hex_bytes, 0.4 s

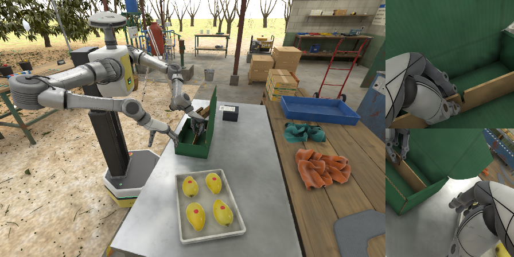R -149 523 675, 0 100 0, 100 0 9, 104, tips 9 -10 133, 25 112 135, 7 113 135, -11 113 131. L 23 633 905, -7 94 -34, -97 1 23, 0, tips 17 -43 134, 26 -58 136, 7 -58 135, -11 -47 60. Base. Camera 679, 0 55 84, 100 1 0

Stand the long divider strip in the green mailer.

8008008008008008000008008008008008008008008008008008008007F67FF82D800800800FF27E68E984E82378482F80B7A082A800800800800800800
